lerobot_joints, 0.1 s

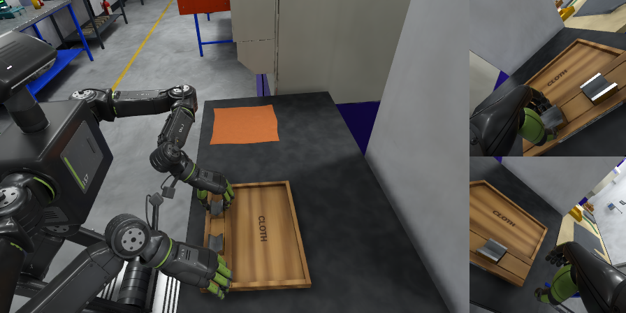R joints 83 78 -73 126 -115 76 -127, 440 -318 108, 1 0 -100, 100 -6 1, 60, tips 15 9 124, 21 85 126, 4 85 126, -13 85 121, -28 87 109. L joints 87 7 -90 104 47 -93 93, 458 -74 54, 5 0 -100, -100 5 -5, 35, tips 14 -18 125, 21 -67 125, 5 -68 125, -12 -67 122, -27 -87 110. Torso joints 363. Base. Camera 543 -611 709, -3 76 -65, 100 -3 -8
{"right_j1.pos": 82.6, "right_j2.pos": 78.2, "right_j3.pos": -72.6, "right_j4.pos": 126.3, "right_j5.pos": -114.9, "right_j6.pos": 76.0, "right_j7.pos": -126.8, "right_grip.pos": 63, "right_thumb_x.pos": 14.9, "right_thumb_y.pos": 9.1, "right_thumb_z.pos": 124.2, "right_index_x.pos": 20.8, "right_index_y.pos": 84.6, "right_index_z.pos": 125.7, "right_middle_x.pos": 3.6, "right_middle_y.pos": 84.5, "right_middle_z.pos": 125.6, "right_ring_x.pos": -12.9, "right_ring_y.pos": 85.1, "right_ring_z.pos": 121.4, "right_little_x.pos": -27.8, "right_little_y.pos": 86.7, "right_little_z.pos": 109.3, "left_j1.pos": 86.8, "left_j2.pos": 7.5, "left_j3.pos": -89.9, "left_j4.pos": 104.3, "left_j5.pos": 46.9, "left_j6.pos": -93.1, "left_j7.pos": 92.5, "left_grip.pos": 36, "left_thumb_x.pos": 14.4, "left_thumb_y.pos": -17.9, "left_thumb_z.pos": 124.6, "left_index_x.pos": 21.3, "left_index_y.pos": -67.2, "left_index_z.pos": 125.2, "left_middle_x.pos": 4.6, "left_middle_y.pos": -67.7, "left_middle_z.pos": 125.2, "left_ring_x.pos": -12.3, "left_ring_y.pos": -67.0, "left_ring_z.pos": 122.0, "left_little_x.pos": -27.0, "left_little_y.pos": -87.5, "left_little_z.pos": 109.7, "t1.pos": 363.4, "forward.pos": 0.0, "left.pos": 0.0, "turn_left.pos": 0.0}

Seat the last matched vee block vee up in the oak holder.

{"right_j1.pos": 82.6, "right_j2.pos": 78.3, "right_j3.pos": -72.6, "right_j4.pos": 126.3, "right_j5.pos": -114.8, "right_j6.pos": 75.9, "right_j7.pos": -126.9, "right_grip.pos": 63, "right_thumb_x.pos": 14.6, "right_thumb_y.pos": 9.2, "right_thumb_z.pos": 124.2, "right_index_x.pos": 20.8, "right_index_y.pos": 85.3, "right_index_z.pos": 125.3, "right_middle_x.pos": 3.6, "right_middle_y.pos": 84.9, "right_middle_z.pos": 125.1, "right_ring_x.pos": -13.0, "right_ring_y.pos": 85.0, "right_ring_z.pos": 121.4, "right_little_x.pos": -28.4, "right_little_y.pos": 86.4, "right_little_z.pos": 109.2, "left_j1.pos": 85.6, "left_j2.pos": 9.4, "left_j3.pos": -88.8, "left_j4.pos": 104.6, "left_j5.pos": 47.4, "left_j6.pos": -90.8, "left_j7.pos": 92.3, "left_grip.pos": 20, "left_thumb_x.pos": 15.5, "left_thumb_y.pos": -43.9, "left_thumb_z.pos": 118.6, "left_index_x.pos": 20.3, "left_index_y.pos": -53.2, "left_index_z.pos": 121.2, "left_middle_x.pos": 4.1, "left_middle_y.pos": -60.4, "left_middle_z.pos": 123.1, "left_ring_x.pos": -12.1, "left_ring_y.pos": -62.7, "left_ring_z.pos": 120.8, "left_little_x.pos": -27.0, "left_little_y.pos": -89.0, "left_little_z.pos": 109.6, "t1.pos": 363.5, "forward.pos": -0.1, "left.pos": 0.1, "turn_left.pos": 0.0}
